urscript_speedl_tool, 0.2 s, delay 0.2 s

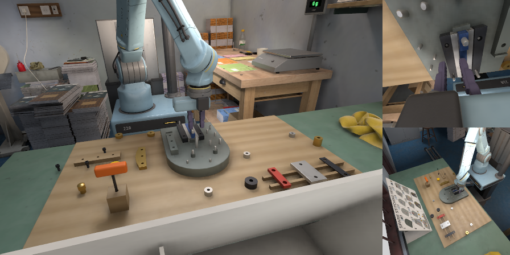R 16 281 594, -1 100 -1, -97 -1 -23, 23. Camera 349, -2 44 90, 100 4 0

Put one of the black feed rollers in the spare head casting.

speedl(in_tool([0.201, -0.060, -0.058, 0.00, 0.00, 0.00]), a=5)
rq_move(129)
